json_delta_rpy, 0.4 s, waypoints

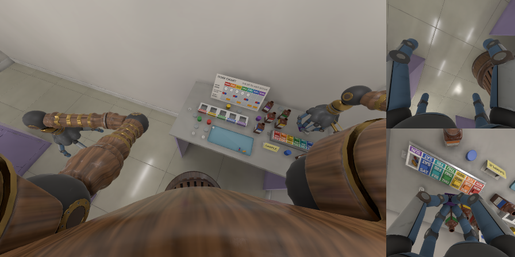R 405 -709 139, -1 0 -100, 70 71 0, 21, tips 0 -21 178, 17 -1 178, -1 19 178, -16 0 178. L 437 651 72, 0 0 -100, 69 -73 0, 195, tips 0 110 179, 110 0 179, 0 -110 179, -110 0 179. Camera 97 -7 845, 44 -3 -90, -8 -100 0

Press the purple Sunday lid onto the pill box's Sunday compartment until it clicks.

{"right": {"position": {"x": -79.2, "y": -101.5, "z": -49.0}, "rotation": {"roll": -0.1, "pitch": -0.3, "yaw": -12.8}, "grip": 0.03, "thumb": {"thumb_x": 0.0, "thumb_y": 5.3, "thumb_z": -2.5}, "index": {"index_x": -8.6, "index_y": 1.2, "index_z": -4.1}, "middle": {"middle_x": 2.6, "middle_y": -8.0, "middle_z": -4.0}, "ring": {"ring_x": 7.0, "ring_y": -1.0, "ring_z": -3.4}}, "left": {"position": {"x": 0.3, "y": -0.2, "z": -0.3}}}
